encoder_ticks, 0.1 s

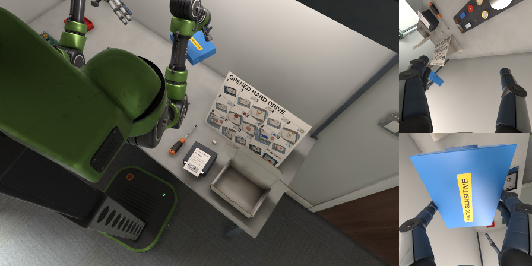R joints -14 25 118 -19 -104 -145, 587 -110 1261, 9 18 -98, -88 47 1, 105, tips 0 -59 146, 12 63 147, -12 63 147. L joints 14 27 101 19 -103 -132, 613 222 1217, -3 -69 -72, 72 49 -50, 126, tips 0 76 145, 12 -74 147, -12 -74 147. Torso joints 813. Base. Camera -94 -437 2034, 39 15 -91, 45 -89 5
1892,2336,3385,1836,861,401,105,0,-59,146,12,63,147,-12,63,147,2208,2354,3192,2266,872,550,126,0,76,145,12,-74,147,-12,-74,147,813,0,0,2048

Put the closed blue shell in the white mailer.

1894,2337,3390,1837,856,399,90,0,-25,146,12,32,149,-12,32,149,2206,2352,3197,2266,870,552,126,0,76,146,12,-74,147,-12,-74,147,813,-3,-4,2047
